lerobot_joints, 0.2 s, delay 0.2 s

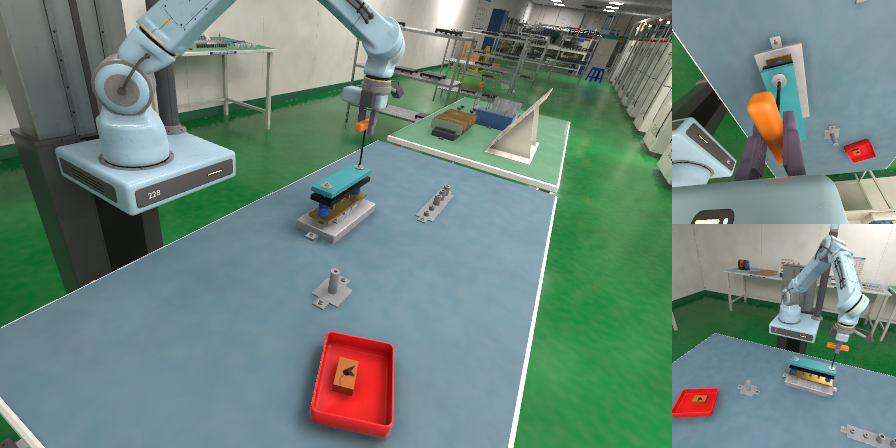R joints -51 39 -25 87 -2 68 92, 523 321 228, 1 -1 -100, 100 1 1, 17. Torso joints 573. Base. Camera 901 -495 486, -40 76 -52, 84 53 13
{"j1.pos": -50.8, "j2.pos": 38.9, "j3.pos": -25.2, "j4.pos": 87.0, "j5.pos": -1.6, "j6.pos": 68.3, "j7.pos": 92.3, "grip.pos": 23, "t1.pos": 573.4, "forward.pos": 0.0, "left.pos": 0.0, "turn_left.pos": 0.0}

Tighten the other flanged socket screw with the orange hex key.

{"j1.pos": -54.2, "j2.pos": 40.0, "j3.pos": -31.5, "j4.pos": 87.2, "j5.pos": 2.6, "j6.pos": 70.2, "j7.pos": 110.5, "grip.pos": 0, "t1.pos": 573.4, "forward.pos": 0.0, "left.pos": 0.2, "turn_left.pos": 0.0}
